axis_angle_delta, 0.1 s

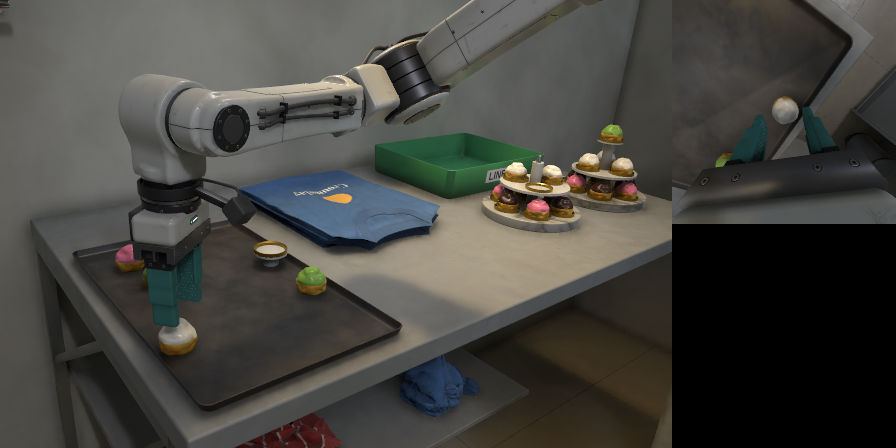R 709 344 65, -1 -1 -100, -45 89 0, 51. Base. Camera 196 719 410, 57 -74 -36, -78 -62 5

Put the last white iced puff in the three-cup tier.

position: 0.3 0.2 -0.6; rotation: 0.85 -0.51 0.13 0.6
base: 0.0 0.0 0.0
